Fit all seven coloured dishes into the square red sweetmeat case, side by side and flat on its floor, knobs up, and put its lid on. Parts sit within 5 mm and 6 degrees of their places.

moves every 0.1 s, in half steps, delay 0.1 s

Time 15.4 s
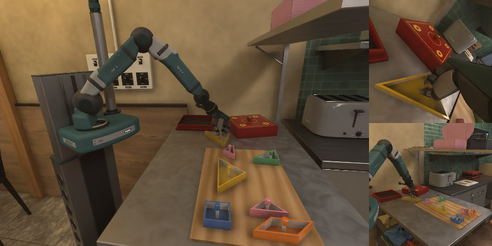C519 R547597488500600500597500524008t515530625i521553626m504552624e459482463

R499504499t500496500i499504500m500505500
Rt500491499i500518500m500514500
Rt500486499i500524499m500516500
Rt500493500i500516499m500515501
Rt501498500i500505499
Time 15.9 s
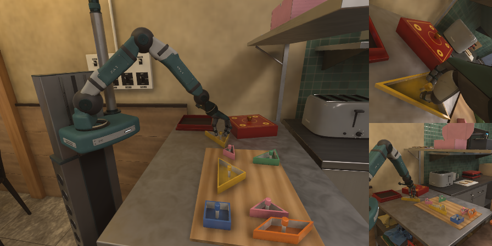C519 R547598488500600500597500524037t515519624i521573626m504567624e459482463

hold
Rt500502500i500498500
R500498500t500501500
R500496500
R500488500
R499474501
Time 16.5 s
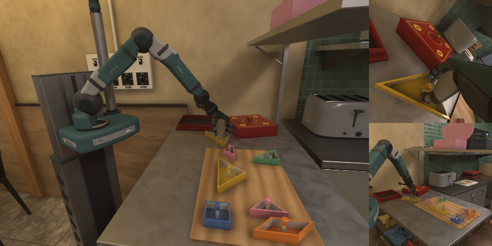C519 R547597488500600500597500524039t515520624i521574625m504573625e459482463

R499458493
R500446482500504500500
R501450459500508500500
R505460434500512500500
R506476408499516501500
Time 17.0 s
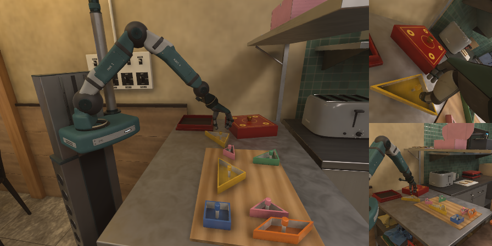C519 R547586484500600500598500521039t515520624i521574625m504573625e454476460

R506490387497518500500
R505498374497520500500
R507498370497522500500
R507498370497522500500
R505500369497522500500
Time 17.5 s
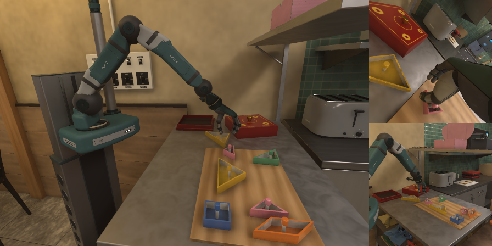C519 R548583455500600499600500504039t515520624i521574625m504573625e452474449

R505500369497522500500
R507500370497522500500
R505500369499522501500
R505500369497522500500
R505500369499520499500
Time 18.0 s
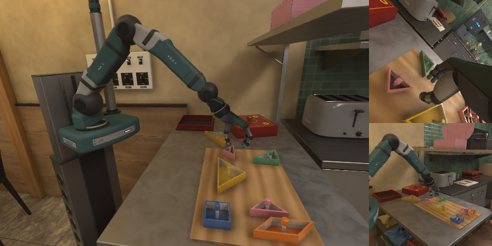C519 R550583421499600498599500483039t515520624i521574625m504573625e453476437

R505500369499522499500
R504500370500522500500
R504500370500520500500
R504500370499520499500
R504498367499520499500
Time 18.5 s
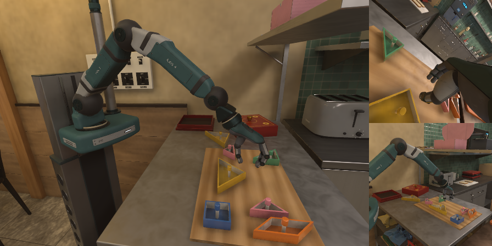C519 R552583383499600498593500462039t515520624i521574625m504573625e457484421

R502498377501520499500
R503500393501518499500
R502500415500512497500
R500500443499508499500
R500500467
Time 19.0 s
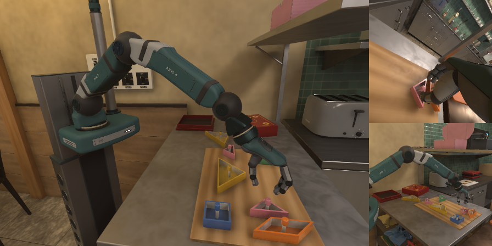C519 R553583357499600499586500449039t515520624i521574625m504573625e459492411

R501498486499502499500
R499500496
hold
hold
R503506503t500505500i500495500m500495500
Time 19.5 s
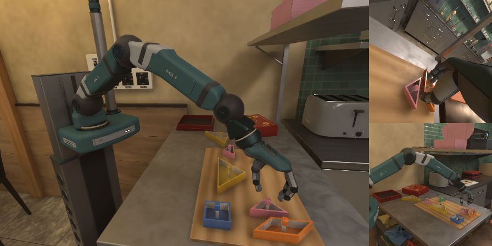C519 R553583353500600499585500447039t515520624i521574625m504573625e459494409

R504516507
R505528512503500500500i501495500m500495500
R506538513t500504500i501495500m500495500
R507540510i500495500m500495500
R504536507t500504500i500495500m500495500
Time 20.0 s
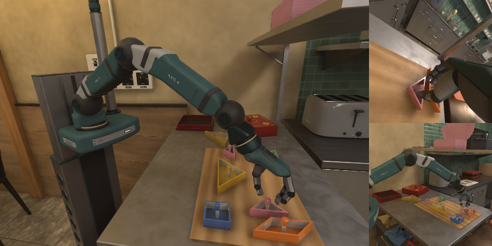C519 R554589355500600500585500447028t515525624i521568625m504567625e461497409

R501522504t500504500i500495500m500495500
R501512501t500504500i500495500m500495500
Rt500504500i500495500m500495500
Rt500504500i500495500m500495500
Rt500499500i500494500m500495500
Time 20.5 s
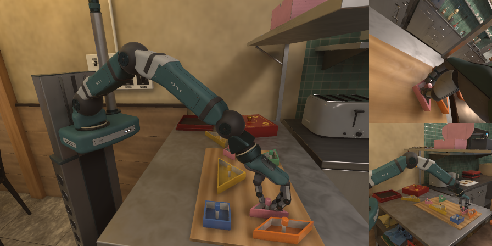C519 R555594356500600500585500447013t515531624i521559626m504558625e462500409

Ri500494500m500495500
Ri500498500m500495500
Rt500504499i500498499m500500499
Rt500509498i499497498m500500499
Rt501512498i499495498m500499499
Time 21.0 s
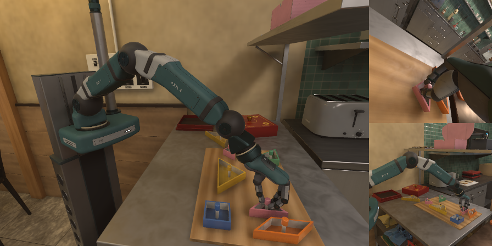C519 R555594356500600500585500447010t515529624i521554626m504554626e462500409

R500498500t501508498m500498499
R500488500
R499474501t500506498
R498454504
R497440511500498500500
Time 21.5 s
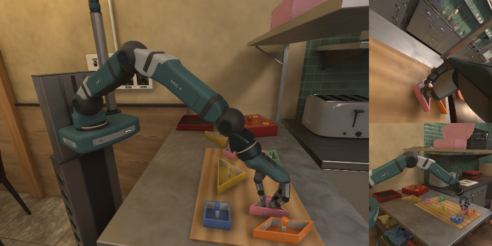C519 R554591356500600500585500447008t515532624i521554625m504555625e461497410

R490440533499494501500
R481448557499490501500t501508498i500494498m500497499
R473466586497486503500t501509498
R469484609497480503500t501510497i500493497m501496498
R466496620497478503500
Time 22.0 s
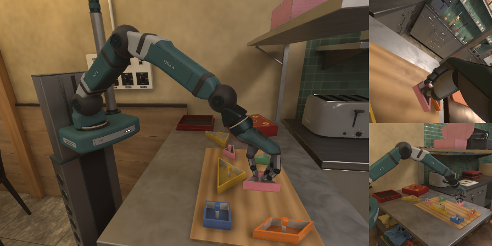C519 R551578368499600498588500453007t515532624i521554625m504555625e455485417

R462498626497478503500
R462500631497476503500i499494498
R462500631499476501500
R464500630500476503500
R464500630500476503500
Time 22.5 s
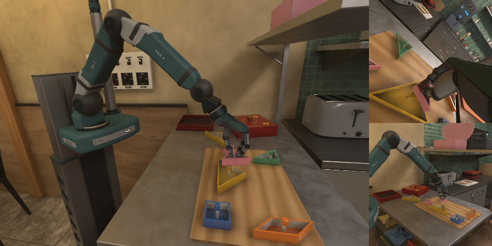C519 R541578401499600494596499473007t515533624i522554625m504555625e446472431

R465500631501476501500
R463500633501476501500
R463500633501476501500
R463500633503476500500
R463500633503474500500
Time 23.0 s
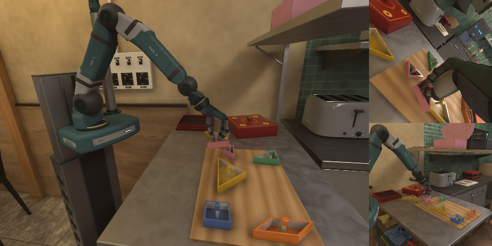C519 R529578438500600494600500498007t515533624i522554625m504555625e436464445

R463500633503474500500
R463500633504474502500
R462500634504474502500
R460500635504474502500
R460500635506476500500
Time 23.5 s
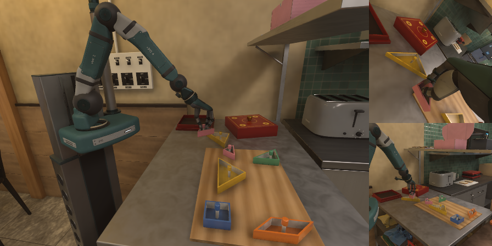C519 R519578471501600496598500522007t515533624i522554625m504555625e431461455

R462500634506476500500
R462502631504474502500
R467510616504478502500
R471522596504482502500
R480538567503488503500
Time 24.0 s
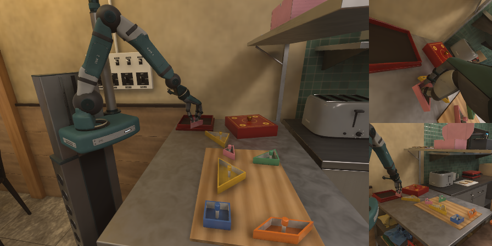C519 R511579500501600499591500541007t515533624i522554625m504555625e430462462

R489552539501494501500
R495558521
R497556508
R497544503
R499532501
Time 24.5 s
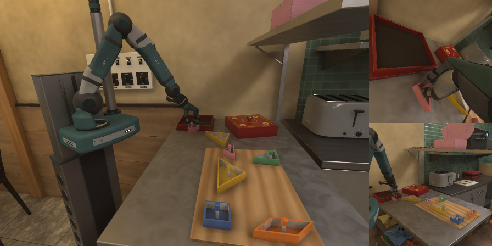C519 R508593509500600500589501546007t515533624i522554625m504555625e440469470

R499520501
R500510500
hold
hold
Rt502508498i499495498
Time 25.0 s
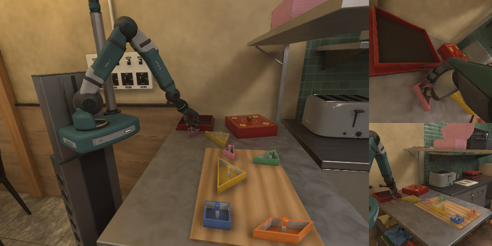C519 R508597510500600500589500546007t515533624i522554625m504555625e442470471

hold
R500500500t501506499i499496499m500497499
Rt500502500i500499500m500499500
Rt499499500i500501500m500501500
Rt499497500i500503500m500504500
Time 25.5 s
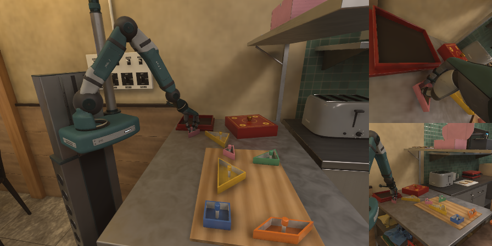C519 R508597510500600500589500546009t516531624i521555626m504555625e442470471

Rt500495500i500505500m500506500
Rt500484499i500520499m500521500
Rt500489500i500517500m500516500
Rt500495500
hold
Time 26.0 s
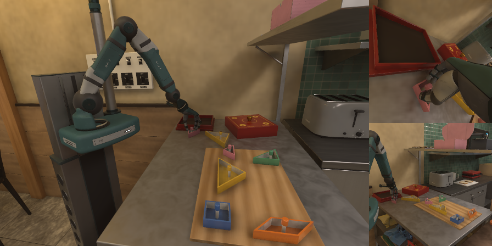C519 R508597510500600500589500546040t515518624i521573625m504574625e442470471

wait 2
R500498500
R500492500
R500478500
R500464497
R502454485500502500500
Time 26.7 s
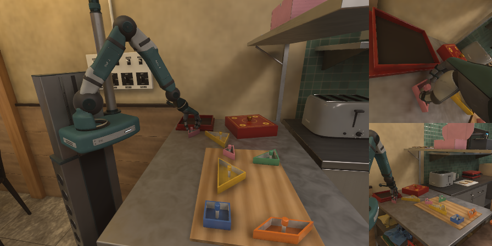C519 R508595510500600500589500546039t516520624i521574626m504574625e440469470

R507448469500506500500
R514456444499510499500
R523470418497516500500
R529486395497520500500
R533496381496522498500
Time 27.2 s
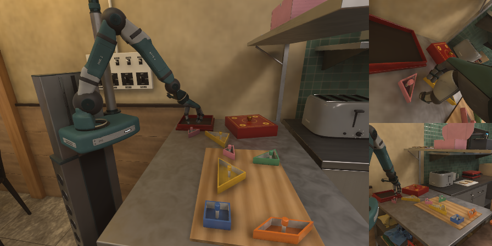C519 R512583496500600499593500537039t516520624i521574626m504574625e433463461

R535500374496524498500
R538500372496524498500
R536502370494524500500
R535502369494524500500
R535500369494524500500
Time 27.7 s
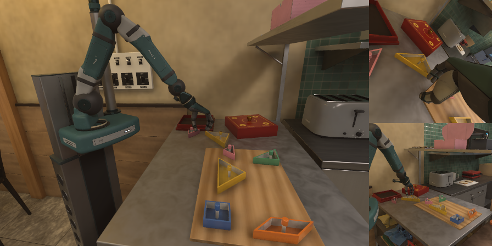C519 R521583463500600495599500516039t516520624i521574626m504574625e436464451

R535500369494524500500
R535502366496524498500
R535502366497524500500
R535500366497524500500
R535500369497522500500
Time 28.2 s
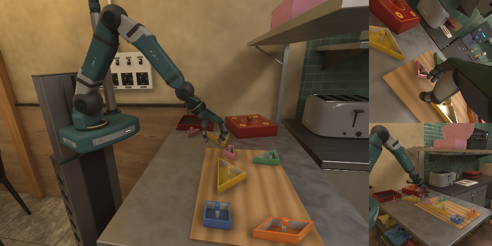C519 R529583433499600493600501496039t516520624i521574626m504574625e441466443

R532500369497522500500
R532500369499522499500
R532500369499522499500
R532502369500522500500
R534502367501522499500
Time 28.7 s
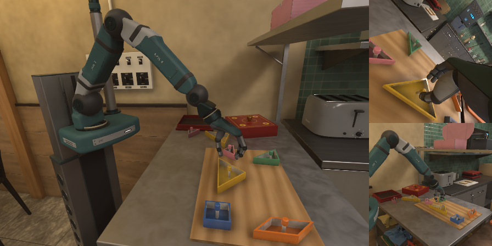C519 R538583400497600493597501475039t516520624i521574626m504574625e448473430

R534500370500522497500
R532500371502522496500
R532502371502522496500
R534502370503520497500
R532502371503520497500
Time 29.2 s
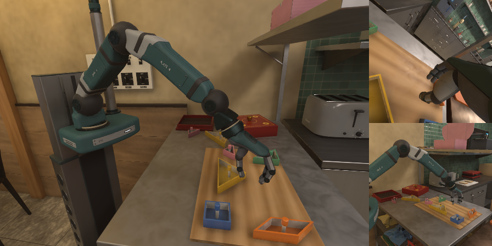C519 R548583362497600496589501454039t516520624i521574626m504574625e457490412

R529502385502518496500
R523500403502516496500
R516500431502512496500
R511502455500508497500
R504500478
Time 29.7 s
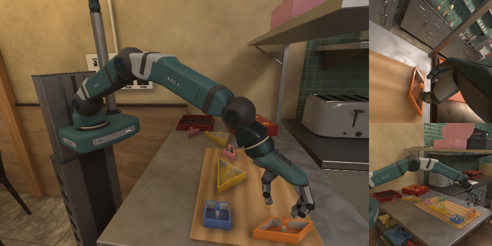C519 R555583338499600500581501442039t516520624i521574626m504574625e462507402

R500500492
hold
hold
R503506503t500505500i500494500m500495500
R507516507
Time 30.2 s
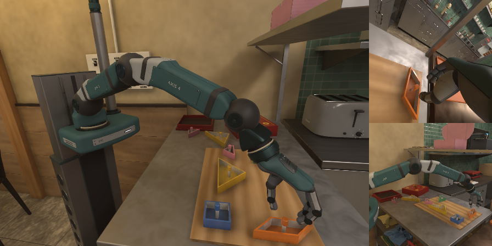C519 R555584336499600499581500441037t516521624i521573626m504573625e462507401

R509530510501500499500t500505500i500494500m500495500
R511538512t499504500i500494500m500495500
R507540510t499504500i500494500m500495500
R504534507499498499500t500504500i500494500m500495500
R501524504t500504500i500494500m500495500
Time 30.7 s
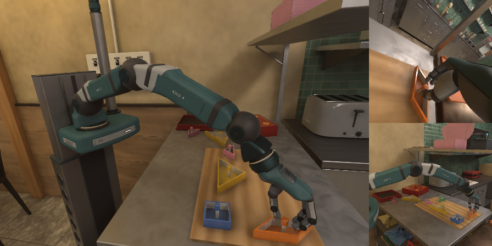C519 R557592338500600500581500441022t515527624i521563626m504565625e464511401

R501514501t500504500i500494500m500495500
Rt500504500i500494500m500495500
Rt500500499i500494500m500495500
Rt500499500i500493500m500495500
Ri500498499m500495500
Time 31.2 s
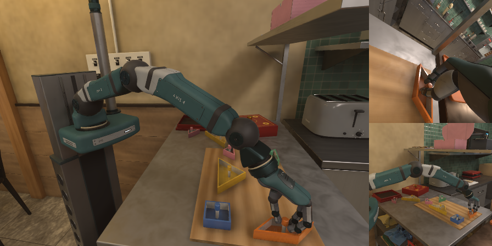C519 R558595339500600500581499442011t515530624i521555626m504558625e464512401

Rm500495500
Rt500503500i499496499m500500499
Rt501507499i499493499m500500499
Rt501509498i499492498m500499499
R500498500t501507498
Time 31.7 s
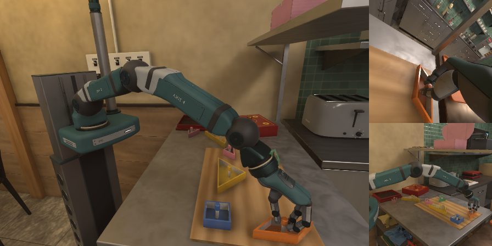C519 R558594339500600499581499442009t515530625i521553626m504555625e464512401

R500490500t501508498
R500474500
R498454504
R494440511
R486438532499496501500t501509498m500498499
